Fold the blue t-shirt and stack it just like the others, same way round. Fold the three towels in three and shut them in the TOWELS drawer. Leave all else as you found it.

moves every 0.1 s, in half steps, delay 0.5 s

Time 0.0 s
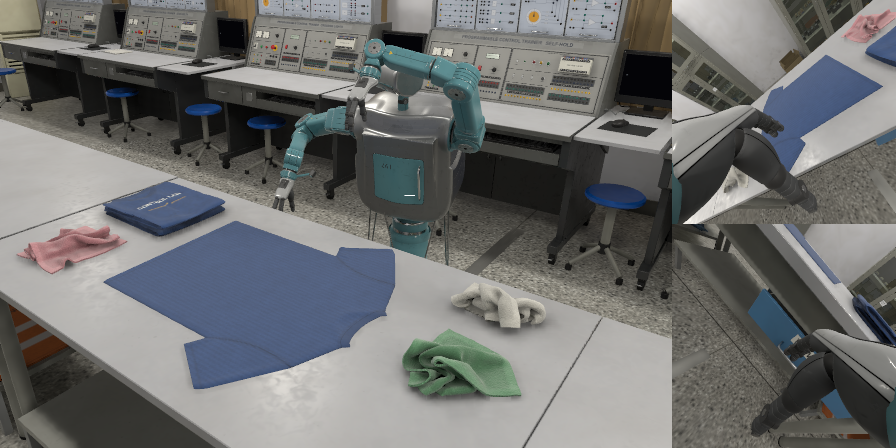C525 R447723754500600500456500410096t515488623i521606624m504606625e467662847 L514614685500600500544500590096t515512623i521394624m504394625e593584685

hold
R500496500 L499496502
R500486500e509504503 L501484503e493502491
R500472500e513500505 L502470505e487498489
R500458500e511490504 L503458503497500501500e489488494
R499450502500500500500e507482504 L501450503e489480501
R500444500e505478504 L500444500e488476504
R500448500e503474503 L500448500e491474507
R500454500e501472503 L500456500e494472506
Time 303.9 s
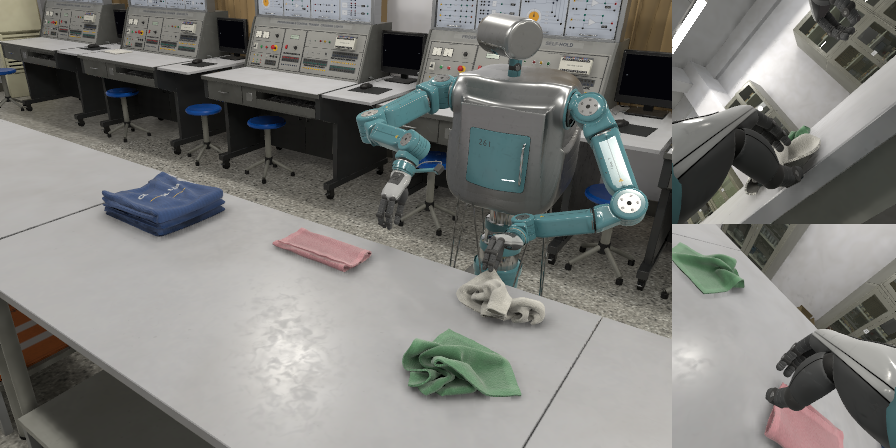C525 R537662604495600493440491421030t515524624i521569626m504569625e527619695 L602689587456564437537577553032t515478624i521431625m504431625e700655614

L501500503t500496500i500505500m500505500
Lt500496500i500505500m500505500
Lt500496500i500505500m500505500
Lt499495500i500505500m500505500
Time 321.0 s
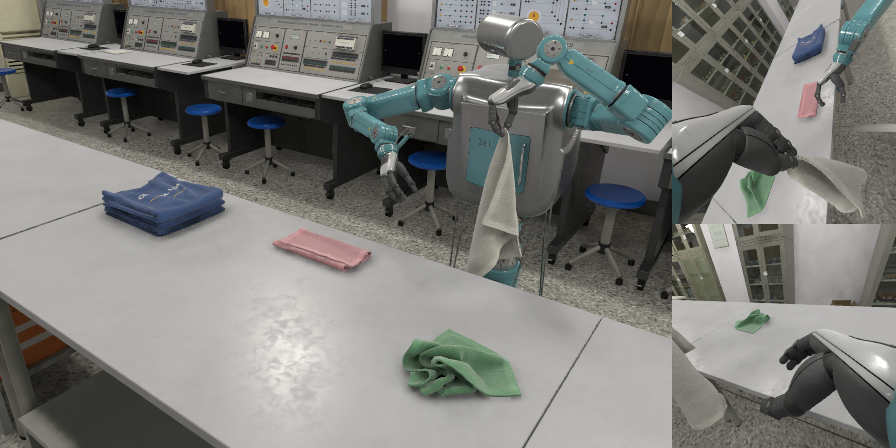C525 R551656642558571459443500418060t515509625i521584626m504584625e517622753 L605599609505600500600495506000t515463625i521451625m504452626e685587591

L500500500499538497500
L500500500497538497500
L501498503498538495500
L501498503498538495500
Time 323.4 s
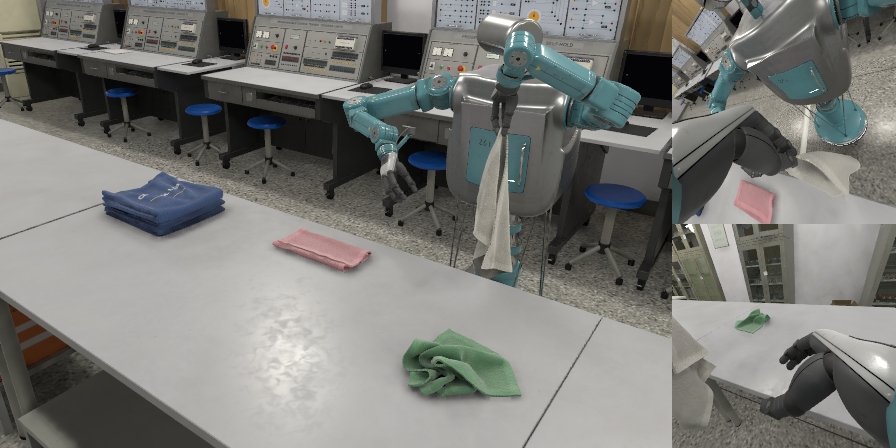C525 R551656642558571459443500418060t515509625i521584626m504584625e517622753 L606599610500599483506483402000t515462625i521451625m504452626e666579595

L502500501498518499500e494486506
L501500503498518499500
L502500501498516499500
L500500500500516500500
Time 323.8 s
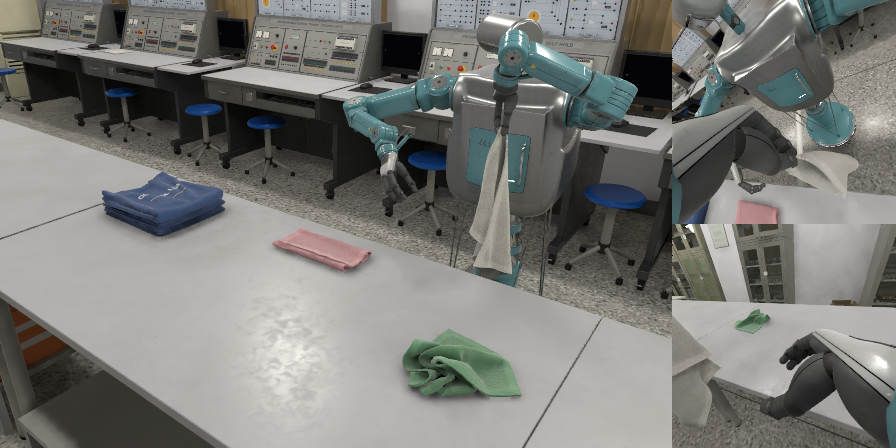C525 R551656642558571459443500418060t515509625i521584626m504584625e517622753 L606599610497598482489482402000t515462625i521451625m504452626e665576597

L500500500499516502500e501492504
L502500501498514499500
L502498501498512499500
L500498500500512500500e498488506
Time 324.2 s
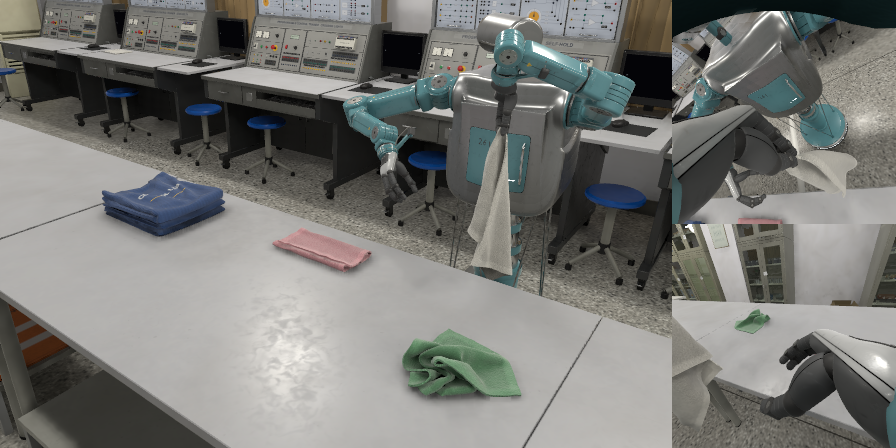C525 R551656642558571459443500418060t515509625i521584626m504584625e517622753 L607599610495598481475481405000t515462625i521451625m504452626e663574598

L500500500500512500500
L502500501498512499500e498488506
L502500501498512499500
L500500500
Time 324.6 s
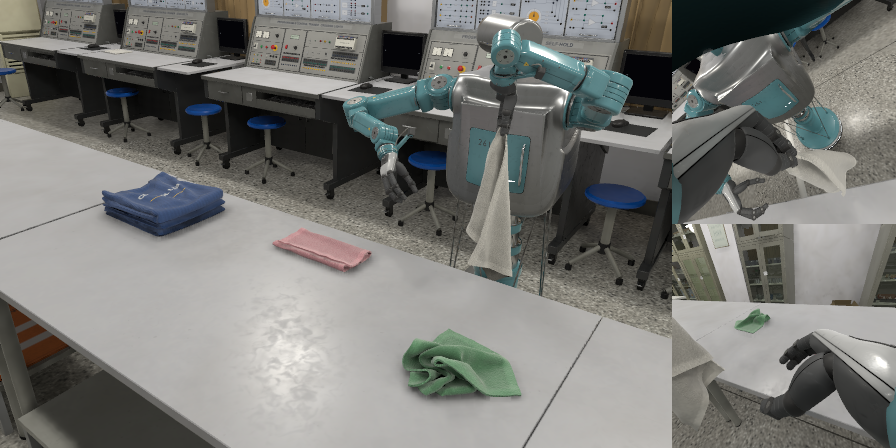C525 R551655642558571459443500418060t515509625i521584626m504584625e517622752 L607599610493598481465480408000t515462625i521451625m504452626e662573599

Le501494503
hold
hold
hold
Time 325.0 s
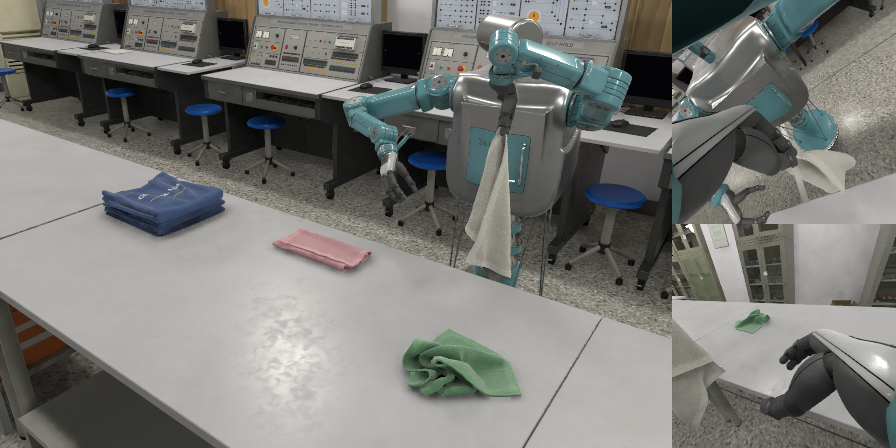C525 R551656642558571459443500418060t515509625i521584626m504584625e517622753 L607599610491598481458479412000t515462625i521451625m504452626e662571600

hold
hold
hold
hold
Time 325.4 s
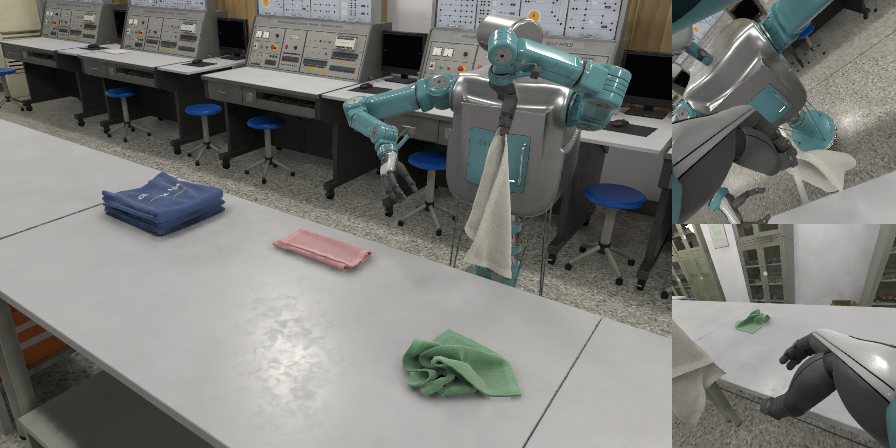C525 R551656642558571459443500418060t515509625i521584626m504584625e517622753 L607599610491598481458479412000t515462625i521451625m504452626e662570600

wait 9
R505502498499496504500t500503500i500499500m500498500
R508504494497494508500t500508500i500493500m500492500
R508504494496494511500t500502500i500497500m500496500
R508504494496494511500t500509499i500495499m500497499
R510504495496494511500t500501500i500498500m500498500
R512506496496494511500t500504500i500495500m500495500
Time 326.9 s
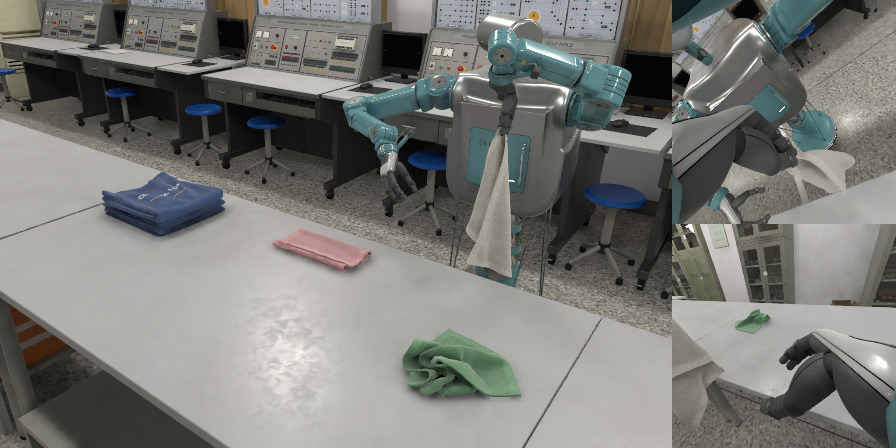C525 R551656642558571460444499417059t515509625i521584626m504584625e517622752 L607599610491598481458479412000t515462625i521451625m504452626e662570600

R512506496496492511500t500503500i500495500
R511504493496492511500i500498500m500499500
R511504493495492513500t501516497i500490498m500496499
R513506494495492515500t500501500i500499500m500498500
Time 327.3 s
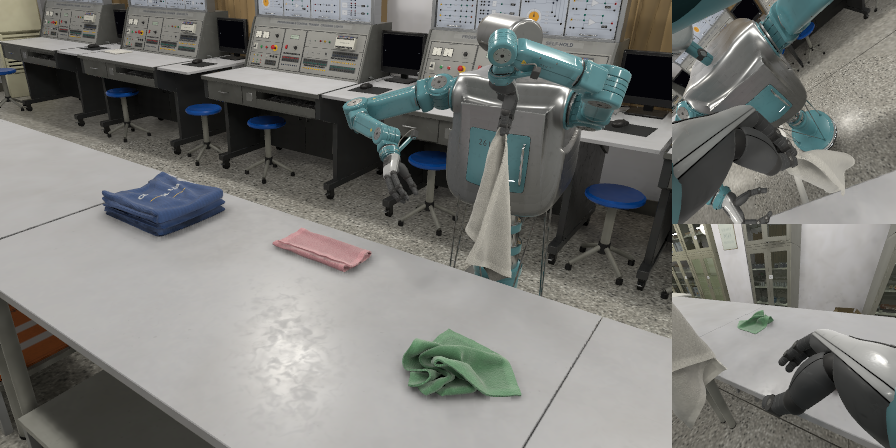C525 R553657641554574460447493415048t515516624i521579625m504579625e517624751 L607599610491598481458479412000t515462625i521451625m504452626e662570600

R515506493495492515500t500505499i500496499m500497499
R517506493495490515500t499494501i500504501m500500501
R519506494494490517500
R519506494494490517500
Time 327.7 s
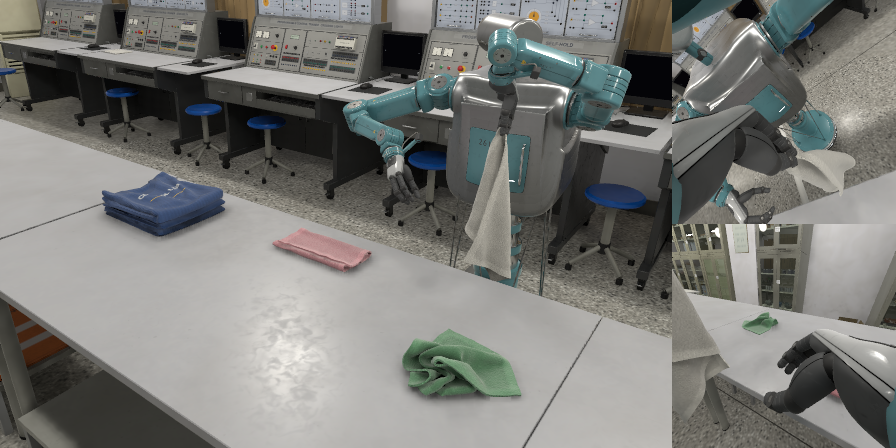C525 R555658640550577461453487413040t515520624i521574625m504575625e517626749 L607599610491598481458479412000t515462625i521451625m504452626e662570600

R519506494493488519500
R521506495493488519500
R522506493493488521500
R523506493492486523500
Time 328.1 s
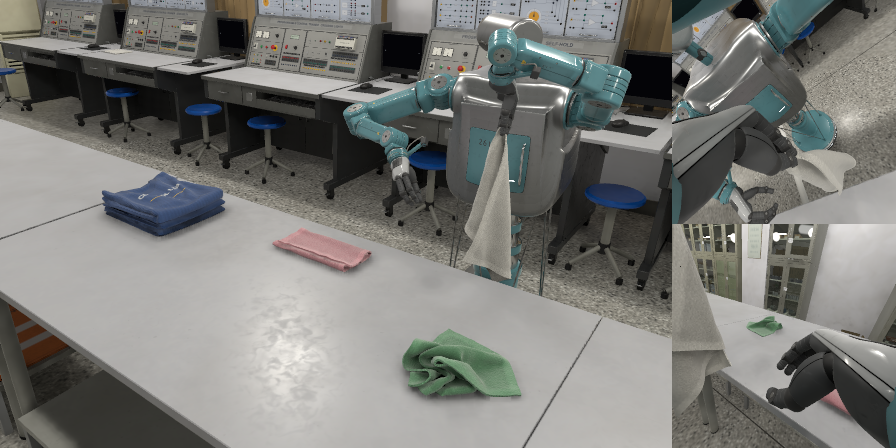C525 R558659639543581461461478411034t515524624i521572625m504573625e518628746 L607599610491598481458479412000t515462625i521451625m504452626e662570600

R525504494492486523500
R525502494492486525500
R528502493492484525500
R528502493491484526500
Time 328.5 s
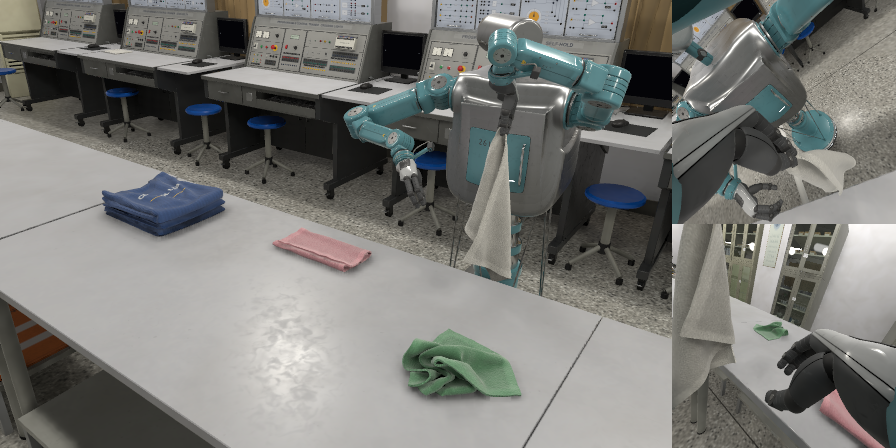C525 R562661637535585460472469409037t515521624i521573625m504573626e518631743 L607599610491598481458479412000t515462625i521451625m504452626e662570600

R530500493490484528500e500504475
R533500497491482531500
R536498500490480530500
R538500500489480532500
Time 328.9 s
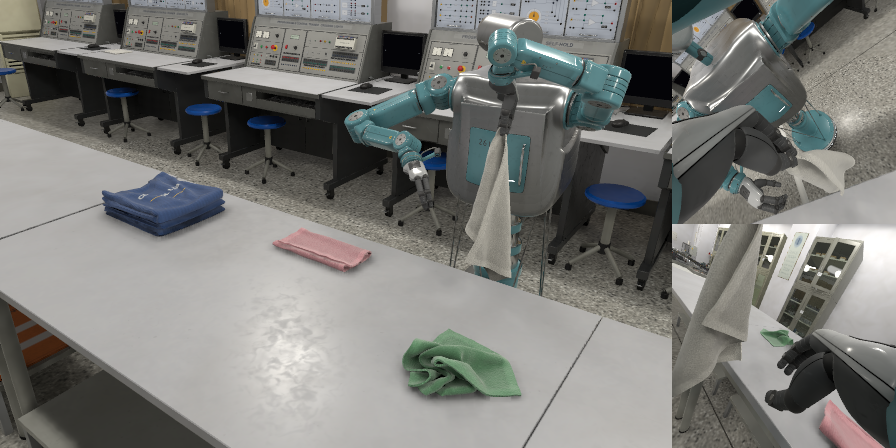C525 R567662636524588458488460409037t515521624i521573625m504573626e519633739 L607599610491598481458479412000t515462625i521451625m504452626e662570600

R539500503489480532500
R539498503489482532500
R539498503489482532500
R540500505489480532500
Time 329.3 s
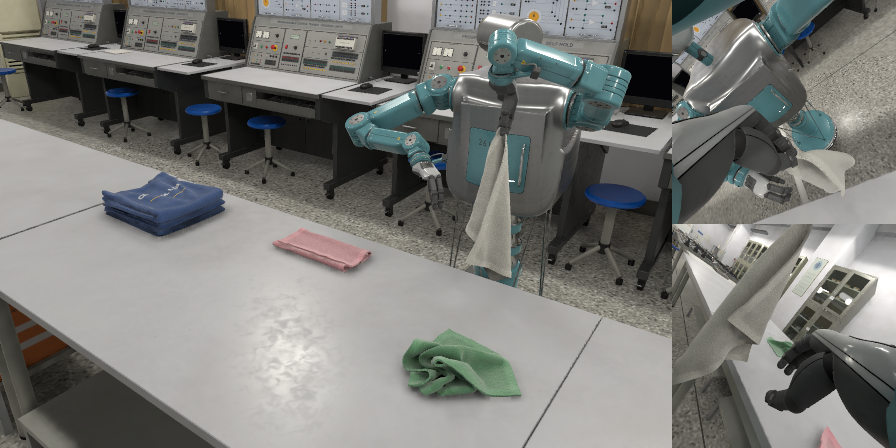C525 R573662634510588454509454412037t515521624i521573625m504573626e520634734 L607599610491598481458479412000t515462625i521451625m504452626e662570600

R539500505489480532500
R537500504490480530500
R533498503490482530500
R530498500491482531500
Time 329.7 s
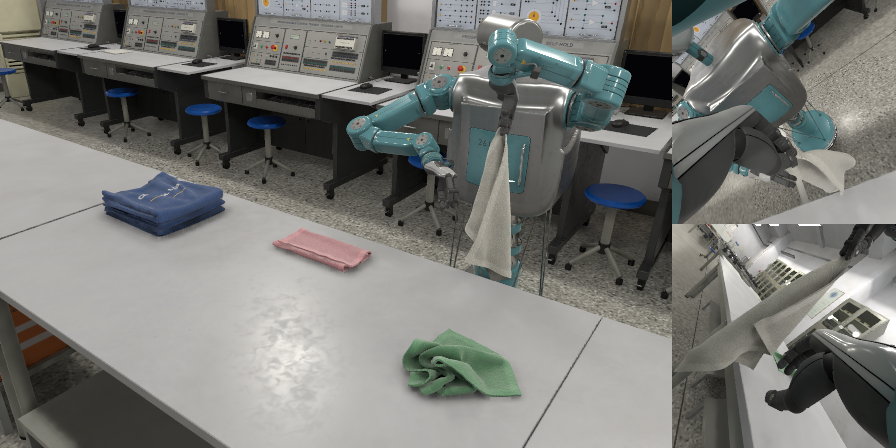C525 R582661635495584447536452420037t515521624i521573625m504573626e521637729 L607599610491598481458479412000t515462625i521451625m504452626e662570600

R528498499492482529500
R524498498491484526500e503490472
R522498497492486523500
R520496496493486521500
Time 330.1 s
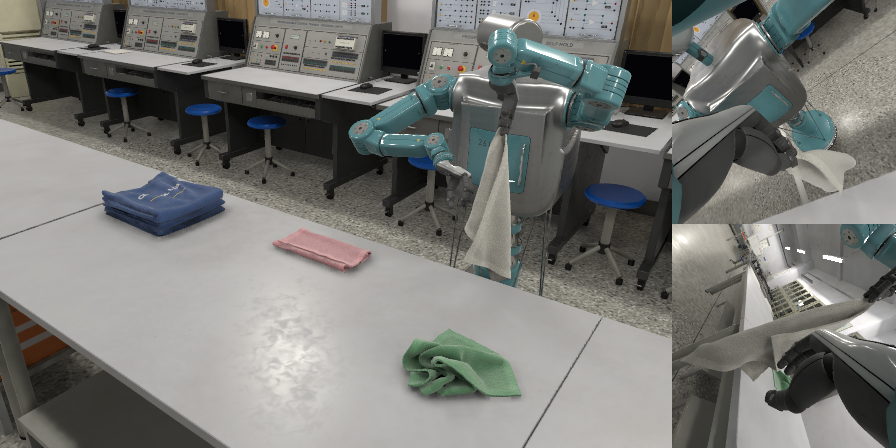C525 R589661635485578440555456429037t515521624i521573625m504573626e523638723 L607599610491598481458479412000t515462625i521451625m504452626e662570600

R518496496493486521500
R518494498493488521500
R518492498493488519500
R516492497493488519500
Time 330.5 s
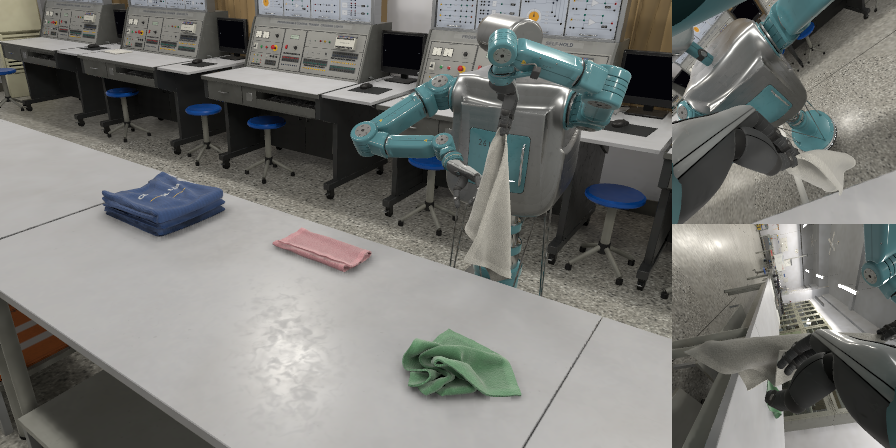C525 R594660634477570432571465440037t515521624i521573625m504573626e524636717 L607599610491598481458479412000t515462625i521451625m504452626e662570600

R514492496494490517500
R511492498494490517500
R511492498495490515500
R511494498495492515500
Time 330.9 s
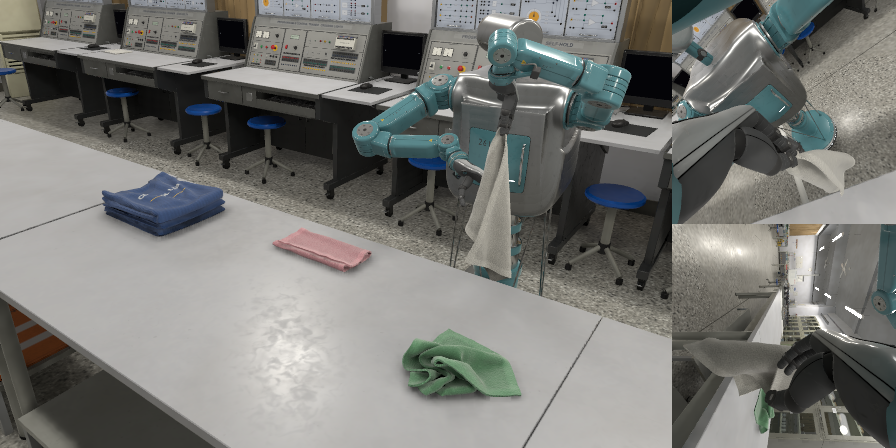C525 R598659634474563427581473448037t515521624i521573625m504573626e525635712 L607599610491598481458479412000t515462625i521451625m504452626e662570600

R510494497495492513500
R510494497497492514500
R507492498498492512500
R507492498496494511500
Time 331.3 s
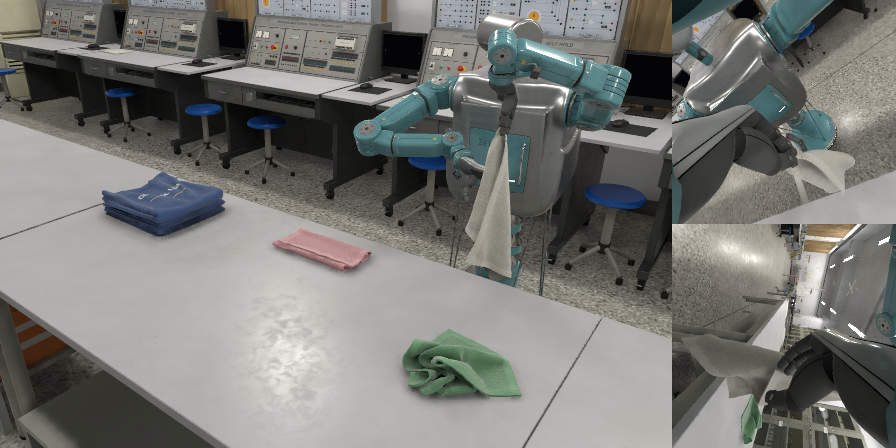C525 R601657633472556422588482456037t515521624i521573625m504573626e525632708 L607599610491598481458479412000t515462625i521451625m504452626e662570600

R507494498496494511500
R507494498497494509500
R505494498497494509500
R505494498497494509500
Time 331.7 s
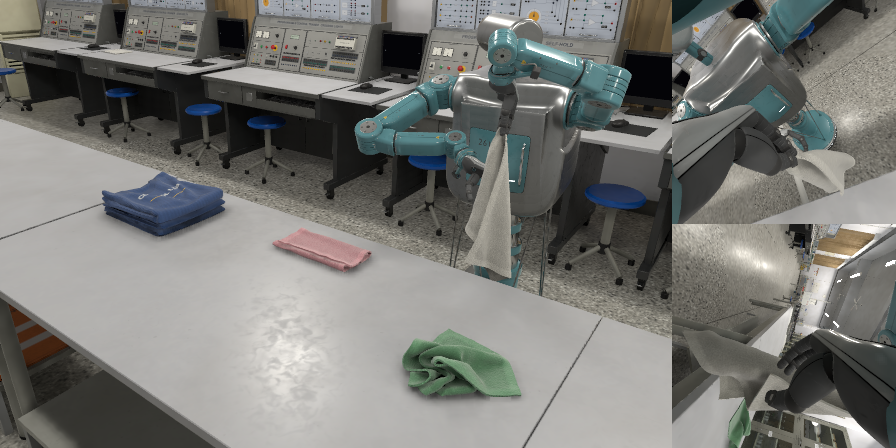C525 R603655632472550418592491462037t515521624i521573625m504573626e526630704 L607599610491598481458479412000t515462625i521451625m504452626e662570600

R505494498497494509500e500482487
R503496497497494508500
hold
R502500501499500502500
